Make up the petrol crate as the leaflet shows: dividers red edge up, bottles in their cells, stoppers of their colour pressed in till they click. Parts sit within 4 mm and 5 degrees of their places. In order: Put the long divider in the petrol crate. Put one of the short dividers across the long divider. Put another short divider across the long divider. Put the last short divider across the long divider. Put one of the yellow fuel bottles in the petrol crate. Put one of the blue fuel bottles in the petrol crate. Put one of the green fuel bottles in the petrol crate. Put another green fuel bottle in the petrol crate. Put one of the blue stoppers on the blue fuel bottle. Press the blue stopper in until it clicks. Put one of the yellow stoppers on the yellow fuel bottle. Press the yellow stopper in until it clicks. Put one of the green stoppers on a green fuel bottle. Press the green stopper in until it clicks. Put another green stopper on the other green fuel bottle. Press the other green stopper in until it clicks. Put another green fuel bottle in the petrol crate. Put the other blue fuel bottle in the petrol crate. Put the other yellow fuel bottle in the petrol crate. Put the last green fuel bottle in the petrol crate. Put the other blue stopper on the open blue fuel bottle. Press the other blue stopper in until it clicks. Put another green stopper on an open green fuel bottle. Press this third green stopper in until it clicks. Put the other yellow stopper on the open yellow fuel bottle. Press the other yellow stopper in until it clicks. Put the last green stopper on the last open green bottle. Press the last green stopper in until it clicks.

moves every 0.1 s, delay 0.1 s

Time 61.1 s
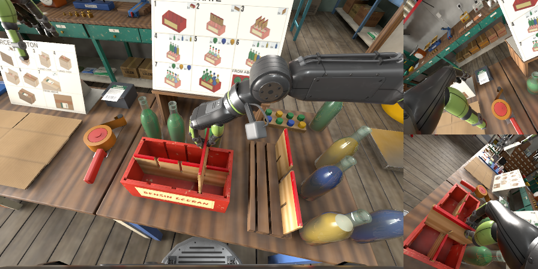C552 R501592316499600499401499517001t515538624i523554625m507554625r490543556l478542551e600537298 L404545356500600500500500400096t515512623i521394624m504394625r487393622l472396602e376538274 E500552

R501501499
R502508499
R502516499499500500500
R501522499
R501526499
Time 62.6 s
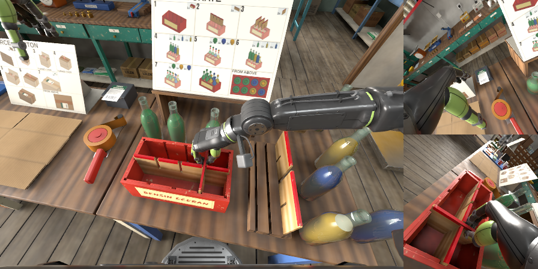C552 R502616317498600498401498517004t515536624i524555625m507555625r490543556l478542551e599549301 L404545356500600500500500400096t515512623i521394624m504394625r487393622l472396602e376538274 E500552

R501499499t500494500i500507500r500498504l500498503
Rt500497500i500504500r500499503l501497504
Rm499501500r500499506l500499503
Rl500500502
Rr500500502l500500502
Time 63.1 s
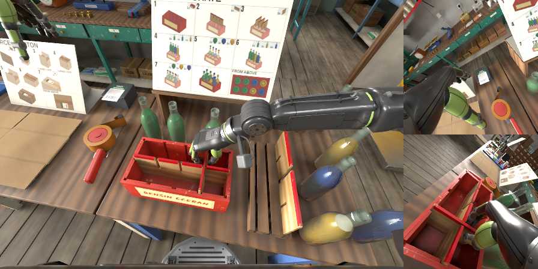C552 R502617317498600498401498517016t515531624i524562625m507562625r490541561l478540555e599549301 L404545356500600500500500400096t515512623i521394624m504394625r487393622l472396602e376538274 E500552

Rr500500502
Rr500500502l500500502
hold
Rr500500502l500500502
hold
Rr500499501l501500501
R502499498
Rl501499501
hold
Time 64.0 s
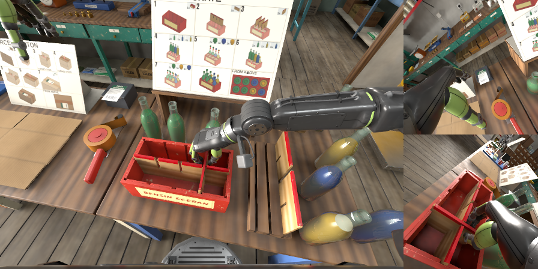C552 R502617316498600498401498517016t515531624i524562625m506562625r490540566l479540559e599549301 L404545356500600500500500400096t515512623i521394624m504394625r487393622l472396602e376538274 E500552

hold
R501489499
R502479499t500499500i500501500m500501500
R510477496
R521479492500501500500
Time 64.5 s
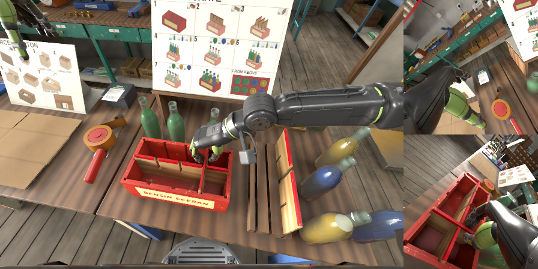C552 R504610316498600498401498517017t515531624i524563625m506563625r490540566l479539560e602546299 L404545356500600500500500400096t515512623i521394624m504394625r487393622l472396602e376538274 E500552

R534482487
R544486483e537495464
R548490482500500500500e539498457
R549493481500500499500e536502453
R550496481500500499500
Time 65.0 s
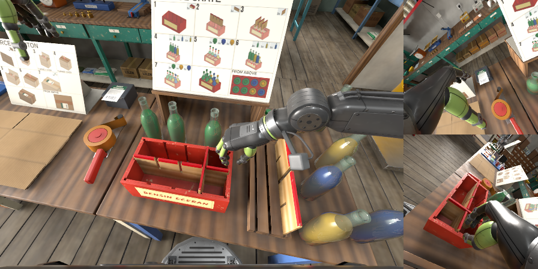C552 R526603308498600499402498518018t515530624i524563625m506563625r490540566l479539560e621545278 L404545356500600500500500400096t515512623i521394624m504394625r487393622l472396602e376538274 E500552

R550496482500500499500
R550498481500501499500
R550499481
R549502482500500498500
R545505484
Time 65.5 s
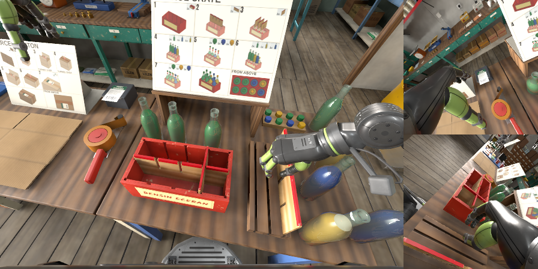C552 R553603299499600501402499519018t515530624i524563625m506563625r490540566l479539560e633550245 L404546357500600500500500400096t515512623i521394624m504394625r487393622l472396602e375538274 E500552

R534510488
R521512492
R510508496
hold
R500500499
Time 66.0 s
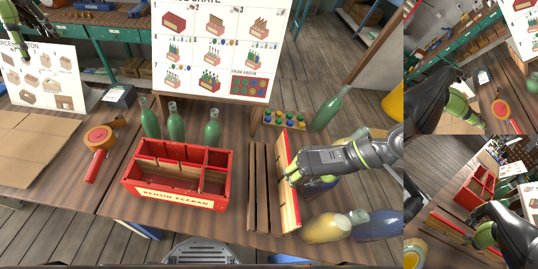C552 R563607295499600500402499518018t515530624i524563625m506563625r490540566l479539560e633552234 L404546357500600500500500400096t515512623i521394624m504394625r487393622l472396602e376538274 E500552

hold
hold
hold
R501509500t501503500i500499500m500499500
R502520500t501509498i499496499m500496499r500500498l500500498
R501523500t500505500i500495500m500496500r500500501l500501500
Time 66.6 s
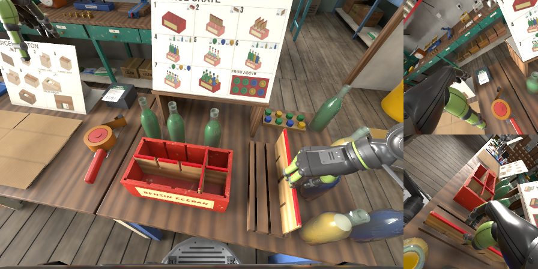C552 R563610295500600500402500518016t515532624i524562625m506563625r490540566l479539559e633552235 L404546357500600500500500400096t515512623i521394624m504394625r487393622l472396602e376538275 E500552

R500518499t500503500m500496500r500500501l500500501
R500510499t500501501i500497501m500496501l500500501
Rt500503500i500495500m500496500
Rt500503500i500495500m500495500
Rt500501500i500494500m500495500
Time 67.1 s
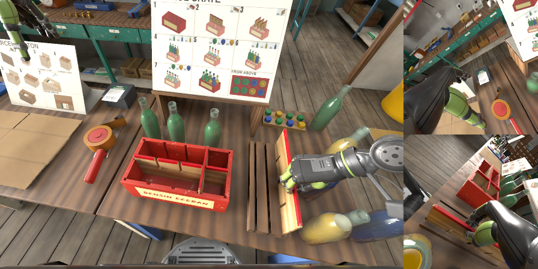C552 R563617295500600500402500518004t515537624i524556626m506557625r490540566l479539560e633552236 L404546357500600500500500400096t515512623i521394624m504394625r487393622l472396602e376538274 E500552

Rt500505499i499497499m500498499r500500499
Rt501514495i498494497m500496497r500500497l500500498
Rt503523491i498491495m499493495l501500497
Rt503523490i498490495m499491495r500500497
Ri497488495m499490495r500500497l501501497
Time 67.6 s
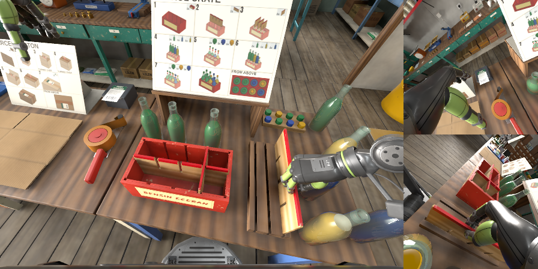C552 R563617295500600500402500518001t515539624i524555625m506555625r490540564l479539557e633552236 L404546357500600500500500400096t515512623i521394624m504394625r487393622l472396602e376538274 E500552

Rr500500497
R500497499r500500497l500500498
R500486499r500500497l500500498
R500472499
R500459499r500501497l500501498e499501495
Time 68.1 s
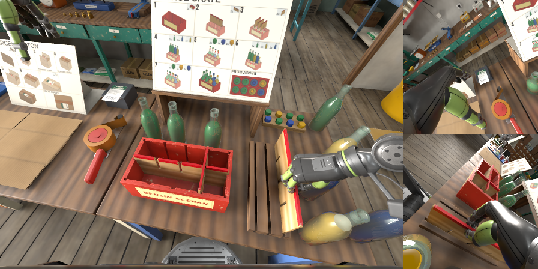C552 R564613295500600500402500518001t515539624i523555625m506555625r490540559l479540554e633552235 L404546357500600500500500400096t515512623i521394624m504394625r487393622l472396602e376538274 E500552

R499452499e499501498
R495455500e500499507
R488461503r499501499l500501499
R475467508
R462472512
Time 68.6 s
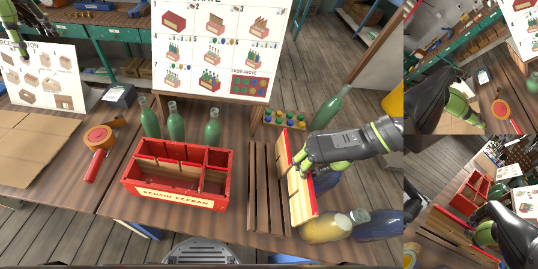C552 R560590297500600500402500518000t515540624i523555626m506555625r490541557l478541552e633549242 L404545357500600500500500400096t515512623i521394624m504394625r487393622l472396602e376538275 E500552

R453477514500499500500r500502499e490478555
R450480514e485474556
R450482514e479474555
R449484514e473476554
R450486514e468477550
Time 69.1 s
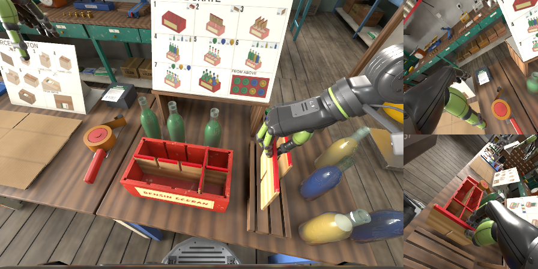C552 R534579304501600500402501517000t515540624i523555626m506555625r490543556l478542551e623537272 L404546357500600500500500400096t515512623i521394624m504394625r487393622l472396602e376538274 E500552

R449487515e465477546
R449488515
R449490515
R449493516
R449497516e453488531
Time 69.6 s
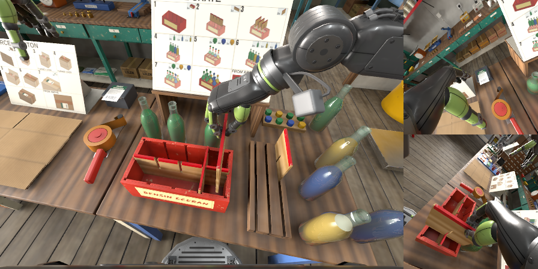C552 R506573313501600500402501518000t515540624i523555626m506555625r490543556l478542551e601526295 L404545357500600500500500400096t515512623i521394624m504394625r487393622l472396602e376538274 E500552

R452504514e455492526
R459510512t502520492i498487495e460499522
R473517509e472506516
R488519505e487508509
R498513501e496506504
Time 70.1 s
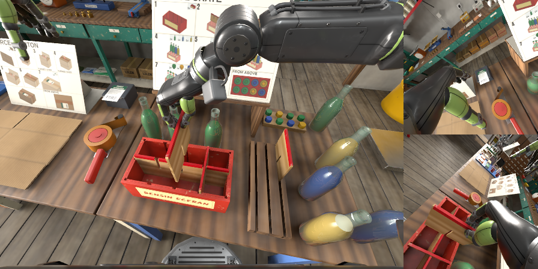C552 R484578319501600500402501518001t515539624i524554626m506555625r490543556l478542551e583525305 L404546356500600500500500400096t515512623i521394624m504394625r487393622l472396602e377538274 E500552

hold
hold
hold
R500500499501500502500
R501501498502501504500
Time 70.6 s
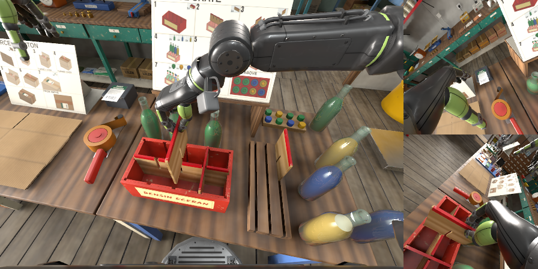C552 R484581320500600500402500518001t515539624i524554626m506555625r490543556l478542551e583526305 L404545356500600500500500400096t515512623i521394624m504394625r487393622l472396602e376538274 E500552

R502502497502502504500
R502502497
hold
hold
hold
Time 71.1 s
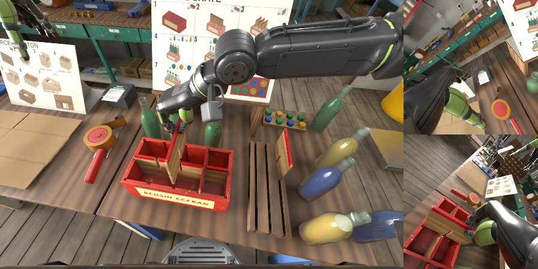C552 R483582319496600503402496520001t515539624i524554626m506555625r490543556l478542551e585526305 L404546356500600500500500400096t515512623i521394624m504394625r487393622l472396602e376538274 E500552

R500500498
R500501498500501500500
R500502498500502500500
R501502498
R501503498
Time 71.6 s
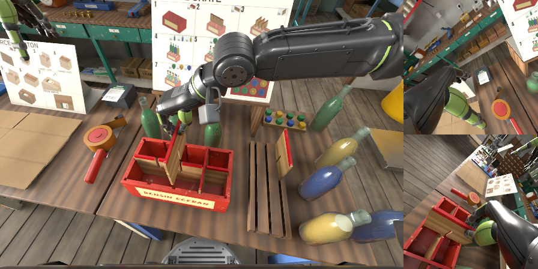C552 R483583319496600503402496521001t515539624i524554626m506555625r490543556l478542551e584526305 L404546356500600500500500400096t515512623i521394624m504394625r487393622l472396602e376538274 E500552

R501504499
R501505499
R501504499
R501504498
R501504498
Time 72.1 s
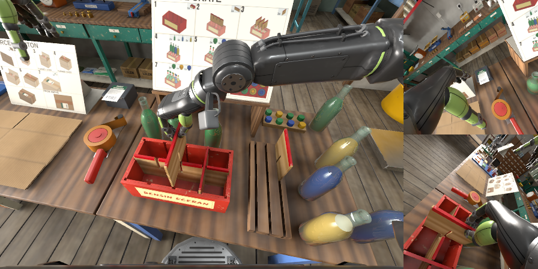C552 R483586319496600502402496521001t515539624i524554626m506555625r490543556l478542551e584528305 L404546356500600500500500400096t515512623i521394624m504394625r487393622l472396602e376538274 E500552

R501504499
R501504499
R501504499t503521491
R501503498
R501501498
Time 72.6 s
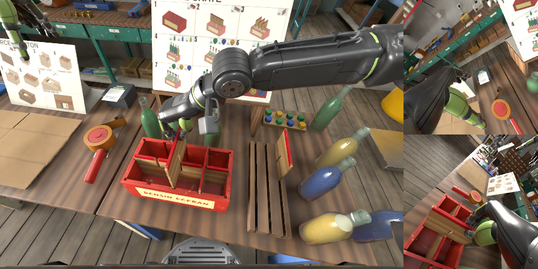C552 R483589319496600502402496521000t515539624i524554626m506555625r490543556l478542551e584529306 L404546356500600500500500400096t515512623i521394624m504394625r487393622l472396602e376538274 E500552

R501501498
R501503498
R501504499499500500500e498501501
R502504500e499502501
R502504501499500501500e500504501
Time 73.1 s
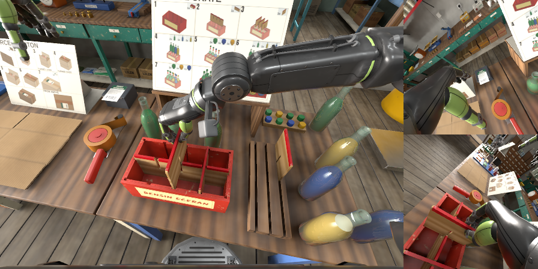C552 R483591319496600502402496521000t515539624i524554626m506555625r490543556l478542551e584530306 L404545356500600500500500400096t515512623i521394624m504394625r487393622l472396602e376538274 E500552

R502504502498500501500
R501502501
R501500499
hold
hold
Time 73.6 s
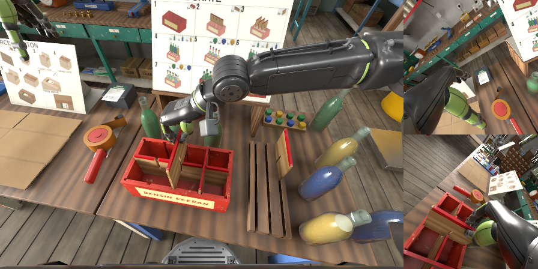C552 R483592319496600500402496521000t515539624i524554626m506555625r490543556l478542551e584531306 L404545356500600500500500400096t515512623i521394624m504394625r487393622l472396602e376538274 E500552

R502507500
R502515501499499500500
R502521500
R502526499
R501530499
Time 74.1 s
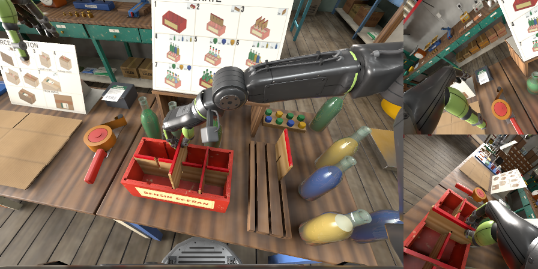C552 R484602320496600499402496520000t515539624i524554626m506555625r490543556l478542551e584537308 L404545356500600500500500400096t515512623i521394624m504394625r487393622l472396602e376538274 E500552

R501532499e496515504
R501526498
R501518498
R502513499
R502511499t503516494i497490496m500493497
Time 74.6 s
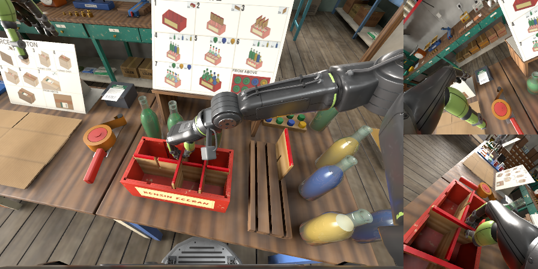C552 R484614320496600499402496520000t515539624i524554626m506555625r490543556l478542551e582543309 L404545356500600500500500400096t515512623i521394624m504394625r487393622l472396602e376538274 E500552

Rt501505498i499497499m500497499
Rt500499500i500501500m500501500
R502500499t500497500i501503500m499503500
Rt500495500i500505500m500505500
R501499499t500493500i500507499m500506499r500498504l500499501
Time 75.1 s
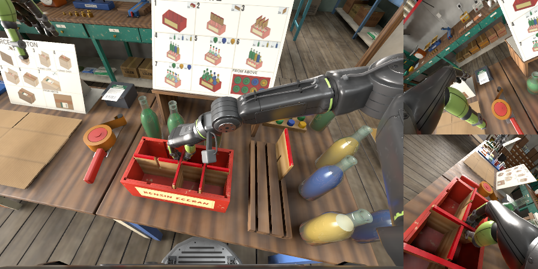C552 R484616320496600499402496520007t515536624i524558626m506559625r490543556l478542551e582544310 L404545356500600500500500400096t515512623i521394624m504394625r487393622l472396602e376538274 E500552

Rt500495501m500505500r500499504l501498505
Rt500498500i500503500m500502500r500498507l500499504
Rl500499503
Ri500499500r500500503l500500502
Rr500500502
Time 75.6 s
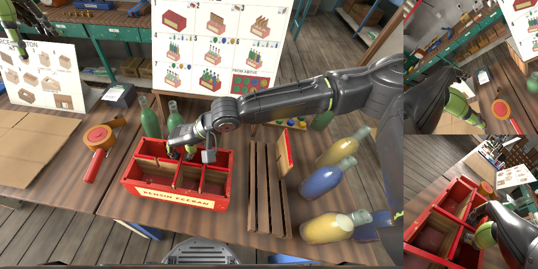C552 R484616320496600499402496521016t515532624i524562625m506563625r490541564l478540557e582544310 L404545356500600500500500400096t515512623i521394624m504394625r487393622l472396602e376538274 E500552

Rr500500502l500500502
hold
R501497499t500498500i500501500m500501500r500500502l500500502
R501487499l501500501
R503476499
R511470500l501499501
R522469502e520485489
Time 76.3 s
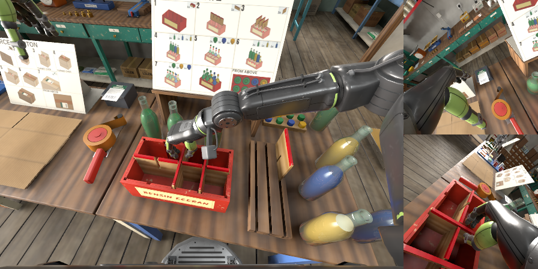C552 R485609320496600499402496520018t515530624i524563625m506564625r490541566l479540559e585539308 L404545356500600500500500400096t515512623i521394624m504394625r487393622l472396602e376538274 E500552

R536475505e532489483
R546482507500499500500e539497478
R552489508500499499500
R552493508
R552497508
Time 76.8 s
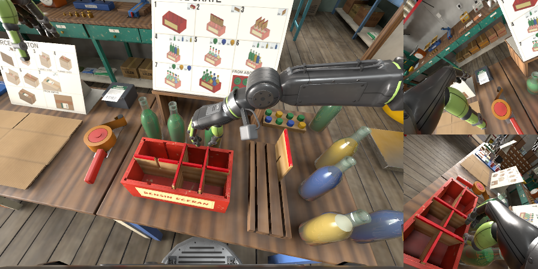C552 R507599324496600499402496520018t515530624i524563625m506564625r490541566l479539560e605539295 L404546356500600500500500400096t515512623i521394624m504394625r487393622l472396602e376538274 E500552

R552499508500499498500
R552501508e528507471
R553501508e524506471
R553502508500499499500e520507473
R553503509
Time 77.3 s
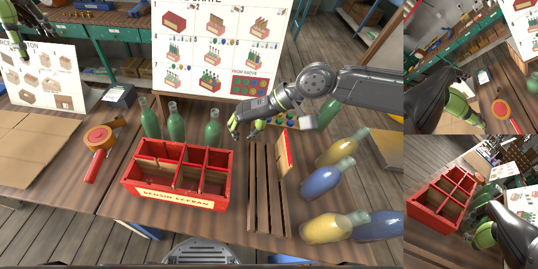C552 R535599329497600499402497519018t515530624i524563625m506564625r490541566l479539560e620544279 L404545356500600500500500400096t515512623i521394624m504394625r487393622l472396602e376538274 E500552

R553504509500500498500
R551505508
R550507507500499498500 L500499499
R546509507e506503488
R534512505
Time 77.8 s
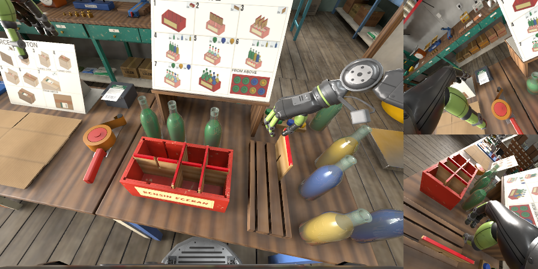C552 R563602334499600500402499517018t515530624i524563625m506564625r490541566l479539560e626547268 L404545357500600500500500400096t515512623i521394624m504394625r487393622l472396602e376538274 E500552

R521513503
R510508501
hold
hold
hold
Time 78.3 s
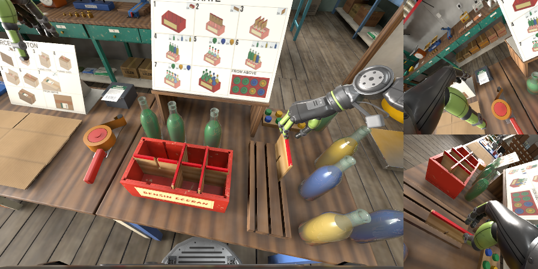C552 R571607336499600499402499517018t515530624i524563625m506564625r490541566l479539560e627549267 L404545357500600500500500400096t515512623i521394624m504394625r487393622l472396602e376538274 E500552

R500499499
hold
R499499500
hold
hold
hold
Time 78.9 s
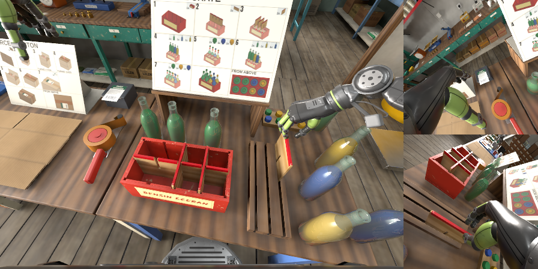C552 R571607336500600500402500517018t515530624i524563625m506564625r490541566l479539560e627549267 L404545357500600500500500400096t515512623i521394624m504394625r487393622l472396602e376538274 E500552

R500509499501500500500t500501500i499499500m500499500
R501519499t501507498i499496499m500497499r500500498l500501498
R501522499t500504500i500496500m500496500r500500499l500501500
R500518500t500502501i500496501m500496501
R500510499i500497501m500497501r500500501l500500501
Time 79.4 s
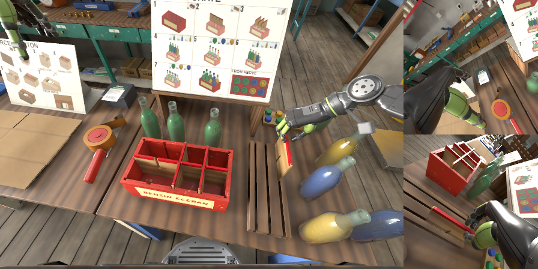C552 R571615336500600500402499517011t515534623i524560625m506560625r490541565l479540559e626552268 L404545357500600500500500400096t515512623i521394624m504394625r487393622l472396602e376538274 E500552

Rt500502501i500495500m500495500
Rt500504500i500493500m500494500
R500499499t500505500i500494500m500495500
Rm500495500
Rt501510497i499495498m500497498r500500499l500500499
